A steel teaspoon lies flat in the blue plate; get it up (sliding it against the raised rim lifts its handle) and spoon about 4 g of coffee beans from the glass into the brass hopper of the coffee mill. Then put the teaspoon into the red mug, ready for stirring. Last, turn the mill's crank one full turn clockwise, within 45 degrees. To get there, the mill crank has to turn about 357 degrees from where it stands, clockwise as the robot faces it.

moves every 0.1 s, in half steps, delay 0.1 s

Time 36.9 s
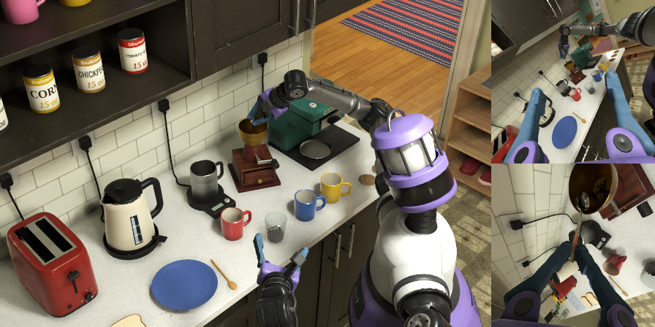C538 R503786676441577525557561445007e602784678 L517767518511507599595529487100e538828426

R515498441501474472500
R516506439503474473500e481464494
R518514440503474473500e485466494
R519520443504472476500
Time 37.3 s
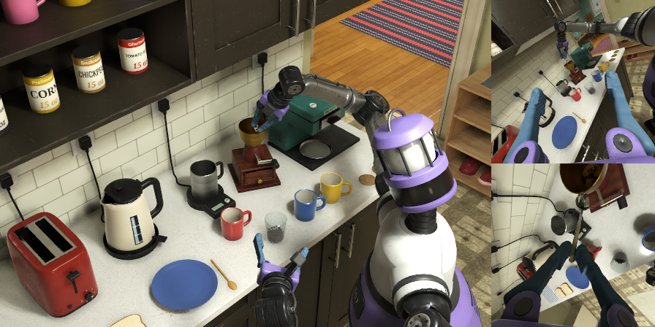C538 R506785663455588516578548460007e597776677 L517767518511507599595529487100e538828426

R520526443505472478500
R523534447507472479500
R523538447507470479500
R524540449507470479500
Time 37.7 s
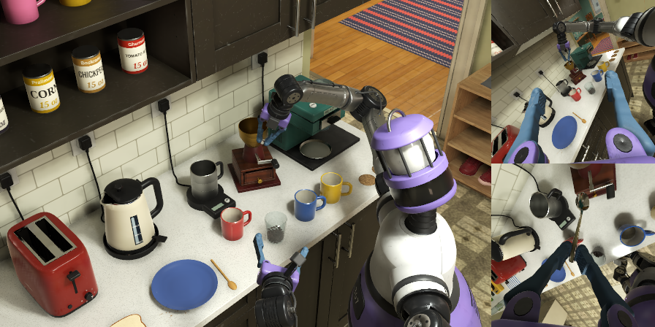C538 R511791651468594512592534480007e594772676 L517767518511507599595529487100e538828426

R524542449507470479500
R524542449509470480500
R524542449509470480500e482478492
R524540449509470480500
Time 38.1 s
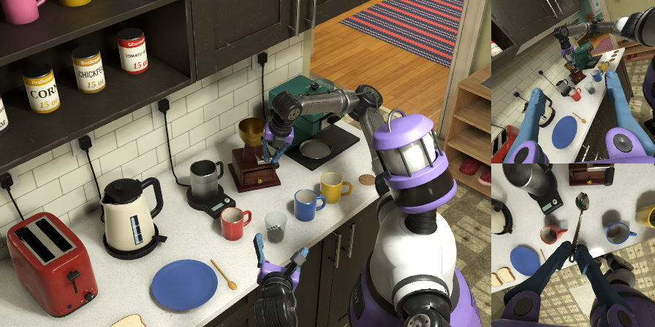C538 R516800639480597513598519504007e591770675 L518767518511507599595529487100e538828426

R525540448506470481500
R527544444506470481500
R527546438508472482500
R526546426507476484500
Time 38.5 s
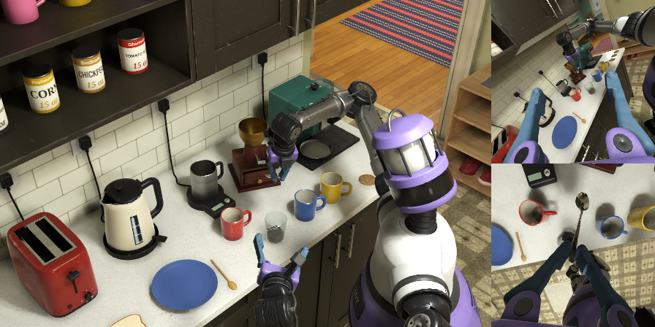C538 R522810628492598516596504528007e585766673 L518767518511507599595529487100e538828426

R523542416505480485500e439460465
R520536415501488492500e440460458
R516530419499496497500
R512520438
